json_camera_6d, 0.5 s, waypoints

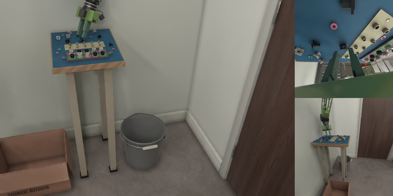R -334 -309 1399, -34 92 18, 79 38 -48, 28. Camera 1401, 4 -81 -58
{"arm": {"position": [-0.334, -0.309, 1.399], "rotation": [0.509, 0.022, 0.860, 0.792, 0.380, -0.479], "gripper": 0.028}}

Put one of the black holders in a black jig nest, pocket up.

{"arm": {"position": [-0.333, -0.291, 1.410], "rotation": [0.533, 0.032, 0.846, 0.771, 0.395, -0.500], "gripper": 0.028}}
